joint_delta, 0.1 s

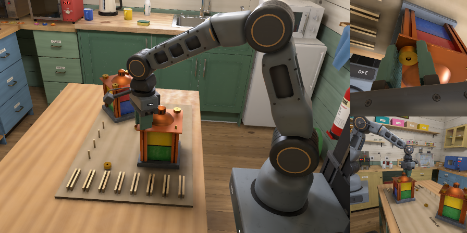R joints 19 16 105 0 59 -50, 465 -142 175, 0 0 -100, 50 -86 0, 24. Torso joints 512. Base. Camera 363 598 649, 1 -86 -52, -100 -4 5

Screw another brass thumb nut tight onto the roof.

R500500500500500580476 B500500500
